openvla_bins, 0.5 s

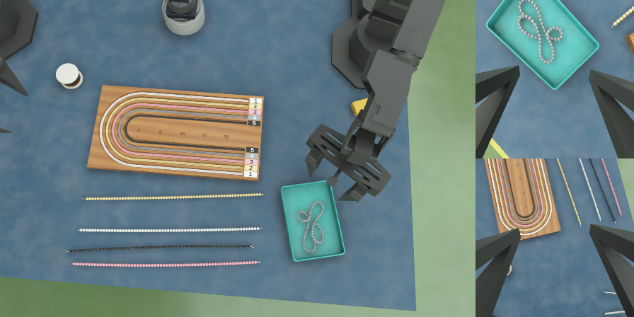R -366 -78 649, 50 37 78, -25 93 -28, 66. L 175 49 776, -16 50 85, -75 -62 22, 66. Camera 875, 0 -28 -96

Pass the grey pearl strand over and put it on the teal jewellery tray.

128 128 128 128 128 128 255 135 108 113 129 128 129 255
